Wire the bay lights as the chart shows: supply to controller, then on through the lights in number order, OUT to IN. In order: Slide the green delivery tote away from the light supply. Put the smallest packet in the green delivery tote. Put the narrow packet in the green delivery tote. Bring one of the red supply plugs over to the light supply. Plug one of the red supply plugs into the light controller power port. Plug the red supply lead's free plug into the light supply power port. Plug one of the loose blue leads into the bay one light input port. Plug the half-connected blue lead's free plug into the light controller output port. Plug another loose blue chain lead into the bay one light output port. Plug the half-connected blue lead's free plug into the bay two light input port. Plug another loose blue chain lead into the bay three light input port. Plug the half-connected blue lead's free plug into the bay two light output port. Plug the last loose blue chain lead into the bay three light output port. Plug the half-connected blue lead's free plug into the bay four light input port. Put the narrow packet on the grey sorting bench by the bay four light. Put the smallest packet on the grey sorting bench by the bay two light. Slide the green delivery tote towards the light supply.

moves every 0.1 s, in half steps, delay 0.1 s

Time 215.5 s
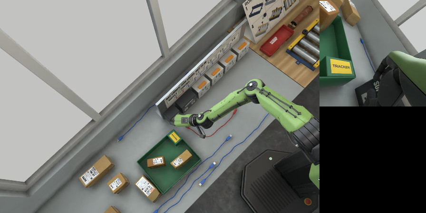C569 R466880360479594528402480495011t518528606i518566608m507543574r490540566e561803371

R519536504512464496500
R520534505512464496500
R523534504513464498500
R525534501513464498500
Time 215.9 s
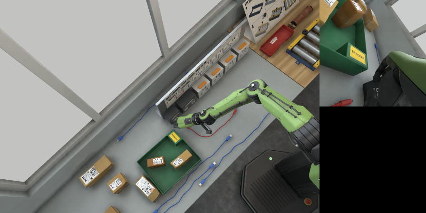C569 R470887361474592531406484469011t518528606i518566608m507543574r490540566e564805371

R525532501512468500500
R522526502511472502500
R519520500509478501500
R514514499506484501500
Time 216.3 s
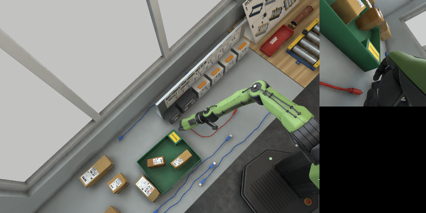C569 R474893361468589532415487449011t518528606i518566608m507543574r490540566e567807370

hold
hold
hold
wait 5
R501504498503494502500
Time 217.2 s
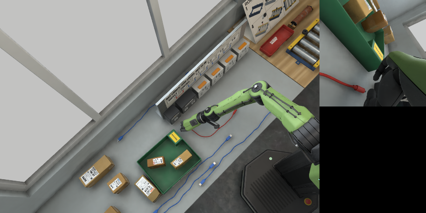C569 R475894361466589531417488446011t518528606i518566608m507543574r490540566e567808370

R499508497510488503500
R499514497516482505500
R498518499519478507500
R500522500521476508500
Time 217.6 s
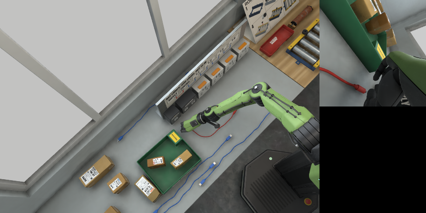C569 R475896361461585535422490438011t518528606i518566608m507543574r490540566e567811368

R498520499521476508500
R500520500521478508500
R498518499518480509500
R500520500515484506500
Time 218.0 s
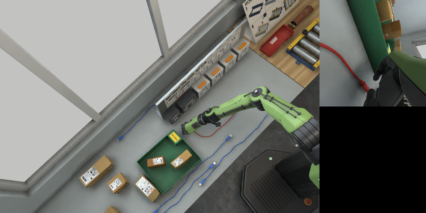C569 R474900361450577540434497425011t518528606i518566608m507543574r490540566e568815364

R498518499513490505500
R500520500
R498516499503500502500
R500510500
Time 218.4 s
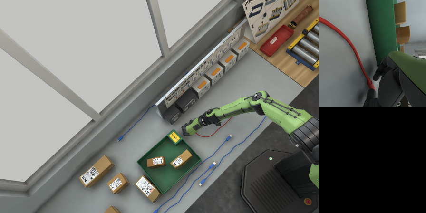C569 R474903361445573542439500421011t518528606i518566608m507543574r490540566e567818360

hold
hold
Rt500504500i500496500
Rt500505500i500495500
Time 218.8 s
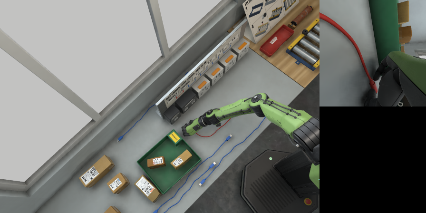C569 R474904361445572542439500421010t517529606i517565608m507543574r490540566e567818360

R500502500500500500500
Ri500495500
Ri500495500
R502492504t500501500
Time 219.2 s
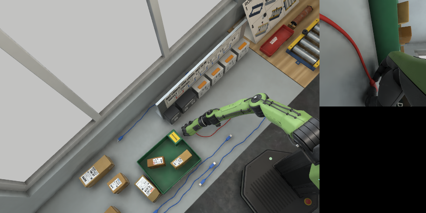C569 R473904360445572542439500420003t517533606i518560608m507543574r490540566e567818360

R501480503498500499500t500502500i500495500
R494466506498500499500i500500499
R489460510498502499500t501502498i501498498r500500499
R479456515497506501500t501505497i501495497m500500497r500500497
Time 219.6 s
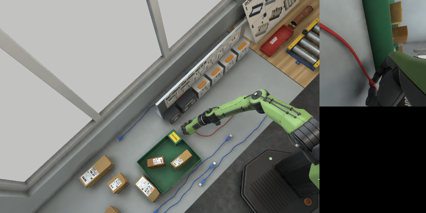C569 R473898362446573541439500421001t517534606i518558607m507543574r490540566e567814365

R472460516497508501500t501507496i501492496
R472470511499506502500m500500497r500500497
R479478504498504503500t501508496i502491496m500500497r500500497
R488488500t500506497i501493497m500500497
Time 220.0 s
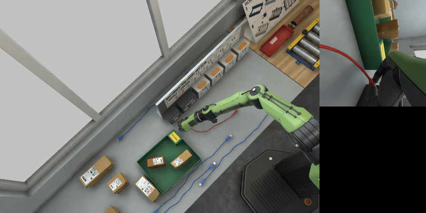C569 R468892364447574542436498423001t518535606i518557608m507543570r490540562e564810367

Rt500503498i501495498m500500497r500500497
R498500499m500500497
Ri501496498m500500497r500501497
R498502499500502500500
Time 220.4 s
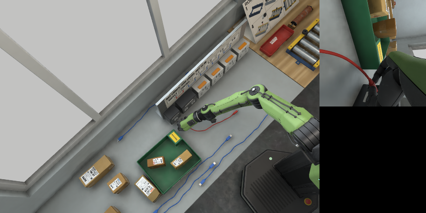C569 R467891364447573542436497424001t518534606i519557608m507543566r490541558e564810367

R493508503497508501500m500501498
R489514507493514500500r500501499
R484518511490516501500
R484518511492516502500
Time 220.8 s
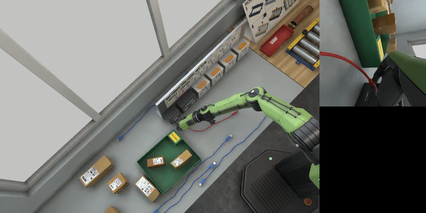C569 R465894366450575543430494429001t518534606i519557608m507544564r490542557e562813363

R488516509495510501500
R492512505499506502500
R496508502
hold
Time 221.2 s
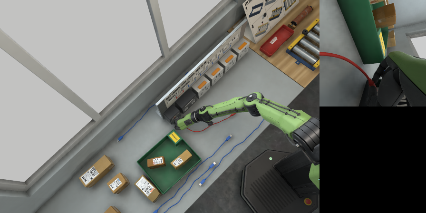C569 R463897367452575544426492433001t518534606i519557608m507544564r490542557e560816359

hold
Rt500504499i500495498r500501500
hold
Rt500505498i501494497m500501499r500501499
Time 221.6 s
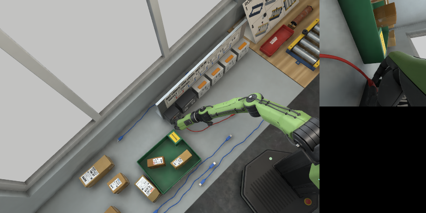C569 R463897367452575544426492433001t518534606i518557608m507544564r490543557e560816359

hold
R502498501497500501500t500506498i501494497
R503496502492500502500
R508494502487502502500
R510494503486502501500t501507497i501493496
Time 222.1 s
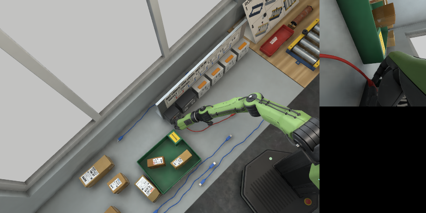C569 R463896367451577541426489433002t517534607i518557608m507545563r490543556e560815360

R508496502490500501500
Rt501506497i501494497
R501500498t501504498i501496499
Rt500499502i500500502m499498511r500497510
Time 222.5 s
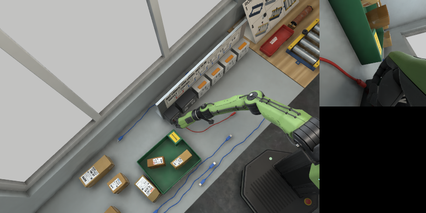C569 R465896368451579537426485434000t518540604i520551605m507545563r490543556e561814361

Rt500502502
Rt500503501r500498508
Rt500500499
R501498498t500501499i500497499
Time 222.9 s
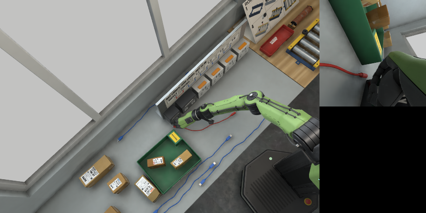C569 R465896367451579537426485434000t518540607i519552608m506543573r490540566e561814361

R504488500499492502500t500499499i500501499
R509474501497482505500t500495501i499507500
R511456502498474508500t500491500i498511500
R509442501498466508500t500492501i498510501
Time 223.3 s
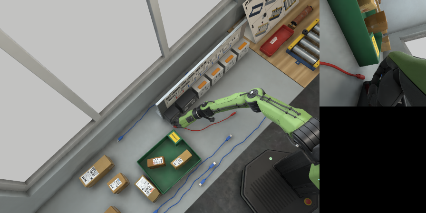C569 R465891367445578531434482427001t517535606i519558607m506543574r490540566e562810365

R505432499499462506500i499505500
R503430495498462503500t500499500
R499422495499462502500
R501424494500460500500
